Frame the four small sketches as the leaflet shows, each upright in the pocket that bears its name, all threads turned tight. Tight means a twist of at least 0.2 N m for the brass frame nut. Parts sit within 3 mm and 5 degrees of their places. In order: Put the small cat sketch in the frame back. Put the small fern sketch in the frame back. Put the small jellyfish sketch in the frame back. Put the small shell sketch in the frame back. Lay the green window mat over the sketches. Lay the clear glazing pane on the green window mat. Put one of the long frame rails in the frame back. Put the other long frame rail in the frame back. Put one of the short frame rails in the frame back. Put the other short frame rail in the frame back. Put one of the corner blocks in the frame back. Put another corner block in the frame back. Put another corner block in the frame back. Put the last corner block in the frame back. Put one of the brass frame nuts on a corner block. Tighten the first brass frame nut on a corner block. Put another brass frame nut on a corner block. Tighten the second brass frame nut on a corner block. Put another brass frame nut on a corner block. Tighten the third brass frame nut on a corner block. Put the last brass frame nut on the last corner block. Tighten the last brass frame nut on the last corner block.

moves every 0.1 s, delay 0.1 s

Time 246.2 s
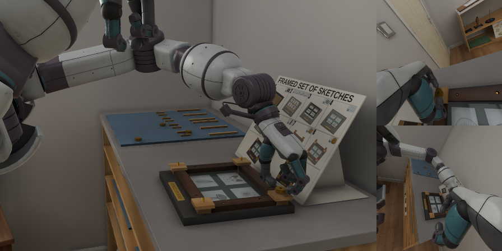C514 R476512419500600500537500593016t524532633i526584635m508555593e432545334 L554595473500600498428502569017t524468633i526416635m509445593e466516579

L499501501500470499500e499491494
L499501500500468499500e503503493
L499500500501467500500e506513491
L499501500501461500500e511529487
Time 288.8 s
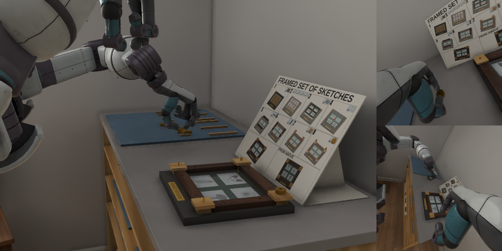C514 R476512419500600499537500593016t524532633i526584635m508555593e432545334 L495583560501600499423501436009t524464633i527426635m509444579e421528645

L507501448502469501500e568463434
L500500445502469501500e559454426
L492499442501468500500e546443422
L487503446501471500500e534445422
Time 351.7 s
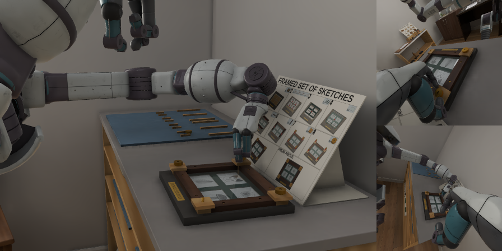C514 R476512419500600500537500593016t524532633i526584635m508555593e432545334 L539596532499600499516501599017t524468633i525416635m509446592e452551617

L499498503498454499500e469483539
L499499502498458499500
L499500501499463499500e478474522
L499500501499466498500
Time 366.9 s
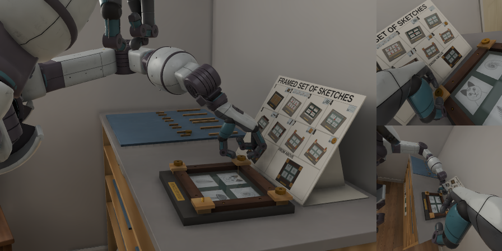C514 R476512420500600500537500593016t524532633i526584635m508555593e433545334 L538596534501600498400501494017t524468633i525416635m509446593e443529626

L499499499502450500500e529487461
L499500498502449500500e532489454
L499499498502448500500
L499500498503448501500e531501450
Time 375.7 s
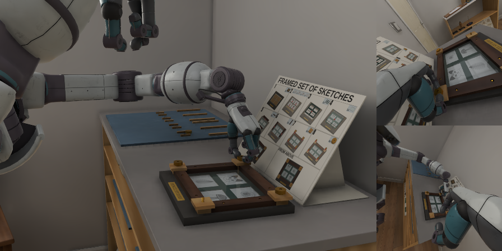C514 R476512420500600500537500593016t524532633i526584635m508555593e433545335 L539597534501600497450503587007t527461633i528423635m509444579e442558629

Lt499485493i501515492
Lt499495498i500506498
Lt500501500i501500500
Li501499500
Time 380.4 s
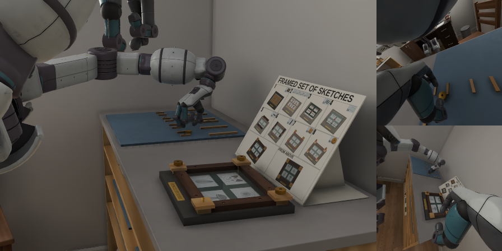C514 R476512419500600500537500593016t524532633i526584635m508555593e432545334 L500600637499600498573502568022t524471633i525412635m509446592e415540650

L500514500e500503500
L499508500
hold
L500500500
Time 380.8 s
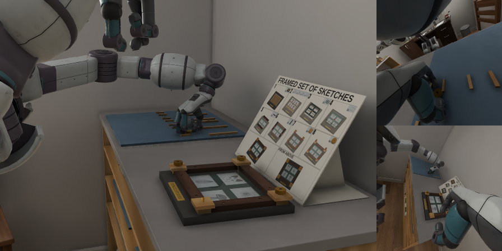C514 R476512419500600500537500593016t524532633i526584635m508555593e432545334 L500605637499600498573502568022t524471633i525412635m509446592e415541650

Lt500498500i500502500
Lt500495500i501505500
Lt500492500i501508500
Lt500490500i501510500
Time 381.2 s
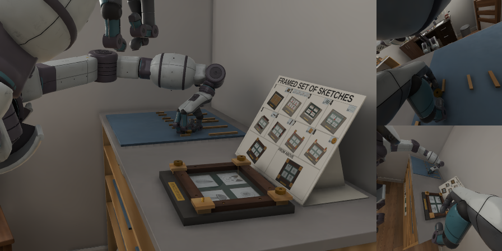C514 R476512419500600500537500593016t524532633i526584635m508555593e432545334 L500605637499600498573502568017t524468633i526416635m509446592e415541650

Lt500492500i501510500
Lt500499500i500502500
Lt500504498i500501498
Lt501501497i501504497m500500496
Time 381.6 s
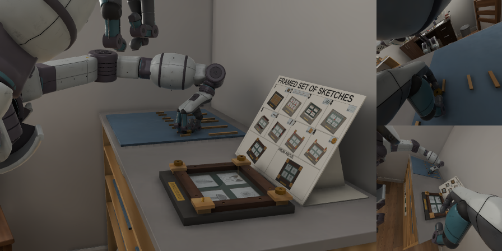C514 R476512419500600500537500593016t524532633i526584635m508555593e432545334 L500605637499600498573502568009t524463634i526422636m509446592e415541650

Lt501498497i501506497
Li501504498m500500496
Lt500494499i501506499m500500496
Lm500500496
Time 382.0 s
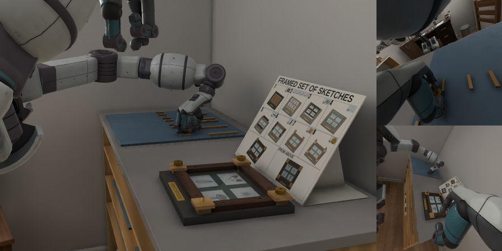C514 R476512419500600500537500593016t524532633i526584635m508555593e432545334 L500605637499600498573502568009t525464632i527424634m509446588e415541650

Li501507498m500500496
L500498500t500493498i501507497m500500496
L500486500m500500496
L500472499
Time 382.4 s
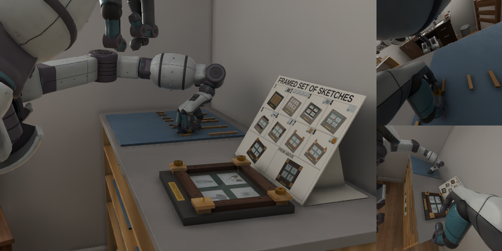C514 R476512419500600500537500593016t524532633i526584635m508555593e432545334 L500605637499600498573502568009t524464633i526424635m509446583e415540650

L500456494500497500500i501507497m500499497e496482500
L500449486500491500500e496476500
Re498499499 L501459468500480500500e488482505
L502477450500469500500e480490509
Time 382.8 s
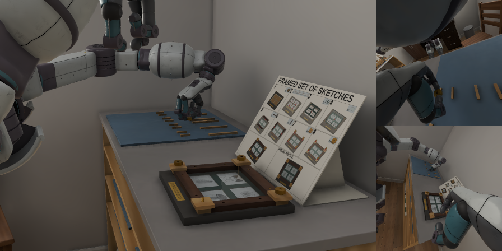C514 R476512419500600500537500593016t524532633i526584635m508555593e432544334 L500586633500600498566501575009t524464633i526424635m509445579e412532651

L501494440500462500500e475497513
L503497437499460499500e471496513
L502500436498459498500e470497513
L501500436498459498500e471494511
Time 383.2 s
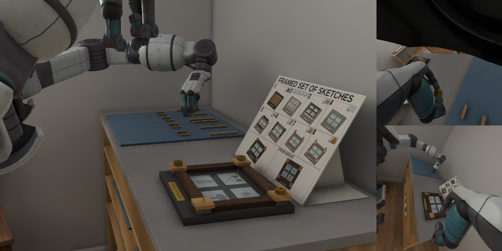C514 R476512420500600500537500593016t524532633i526584635m509555593e432545334 L501582607499600501517500599009t524464633i526424635m509445579e402529655

L501500437498460498500e477488507
L502501439498462498500e482485504
L502500444498466497500e490480499
L501500451498470497500e494476496
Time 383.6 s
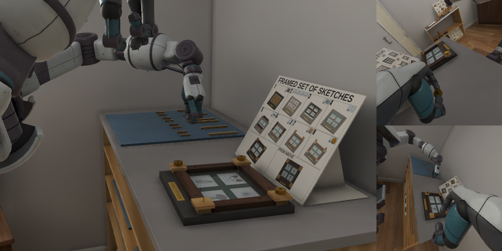C514 R476512419500600500537500593016t524532633i526584635m508555593e432545334 L502582581500600501460499592009t524464633i526424635m509445579e396521656

L501499456498472498500e500469491
L501500460499475498500e505465487
L501500463499477498500e509464483
L501500465499478498500
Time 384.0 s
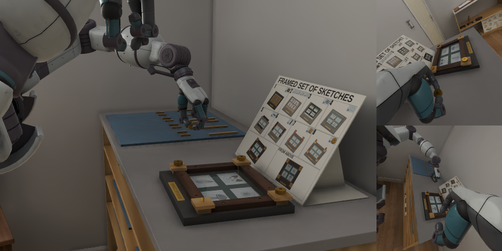C514 R476512419500600500537500593016t524532633i526584635m508555593e432545334 L503582562500600500428500569009t524464633i526424635m509445579e399506650

L501501466500479498500e516472480
L501501465501479499500e523486482
L501501464500478499500e529499484
L502500464500478499500e533505484
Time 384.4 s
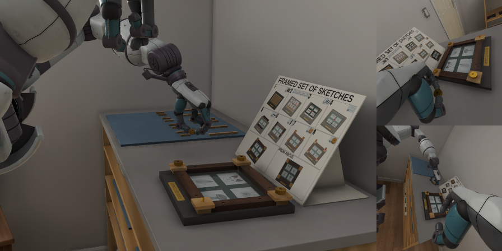C514 R476512419500600500537500593016t524532633i526584635m508555593e432545334 L503582547500600500410500543009t524464633i526424635m509445579e408499642

L502500458500474499500e544512479
L502500449500469499500e560522468
L503501444501466498500e570527457
L503501443501466499500e571520442
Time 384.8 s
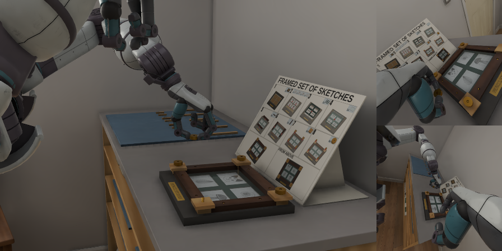C514 R475512420500600500537500593016t524532633i526584635m508555593e432545334 L504582529500600499400500503009t524464633i526424635m509445579e431507630

L502501443501467499500
L501500443501467499500
L501500444501466500500e547490416
L501500443501466500500e540492411
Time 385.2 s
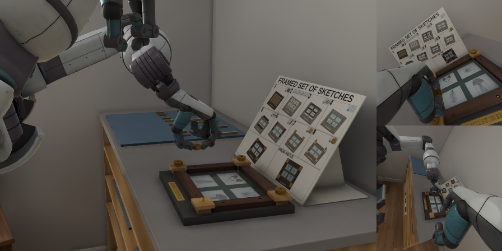C514 R476512419500600500537500593016t524532633i526584635m508555593e432545334 L505582505501600499411500454009t524464633i526424635m509445579e455507599

L502500442502465500500t502493498e534497409
L502501440502463500500e528504409
L501501437501462500500e522511407
L501505439501464500500e515515413
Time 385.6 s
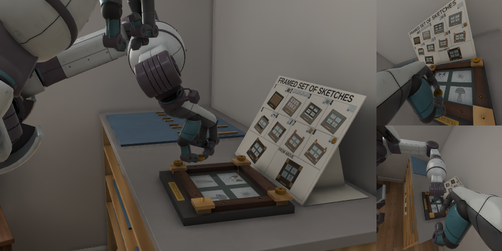C514 R476512419500600499537501593016t524532633i526584635m508555593e433545334 L506582481500600500448500415009t525464633i526424635m509445579e468508561

L501513449501470500500
L501521465500478500500
L500526482500488500500
L500522494
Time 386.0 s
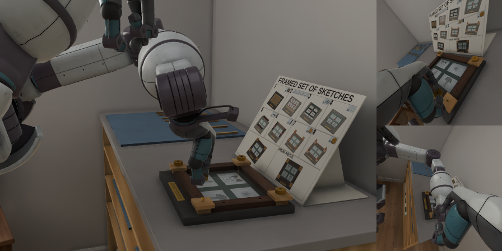C514 R476512419500600500537500593016t524532633i526584635m508555593e432545334 L506589461499600501486501401009t525464633i526424635m509445579e471517538

L500512499
L500503500499500499500
hold
L500500500500500500500
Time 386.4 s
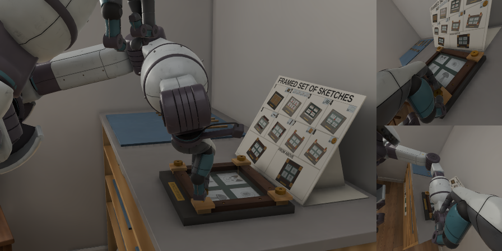C514 R476512419500600500537500593016t524532633i526584635m508555593e432545334 L506593461500600501487501401009t525464633i526424635m509445579e472519538

hold
L500502502
L500503503e500499501
L500504502e500499499
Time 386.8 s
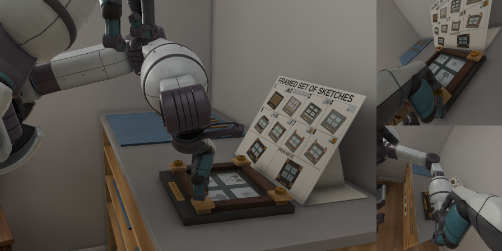C514 R476512419500600500537500593016t524532633i526584635m508555593e432545334 L506594461500600501487501401009t525464633i526424635m509445579e472519538

L500505500
L500505499
L500505500
L500505500
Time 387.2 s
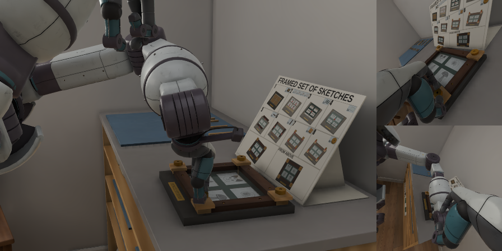C514 R476512419500600500537500593016t524532633i526584635m508555593e432545334 L507596461500600501487501401009t525464633i526424635m509445579e472520538

L500505500
hold
L500500500t500494498
hold
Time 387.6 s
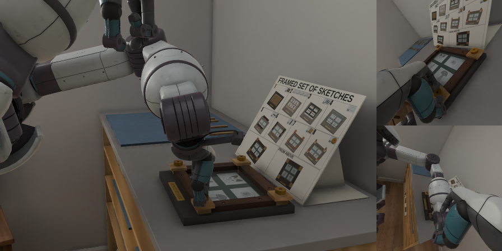C514 R476512419500600500537500593016t524532633i526584635m508555593e432545334 L507597461500600501487501401009t525464633i527425635m509445579e472520538

L500500500
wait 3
L500500501500514500500t500493498i501508497
L500501501500529500500t500492497
L500501501500542500500e500496531
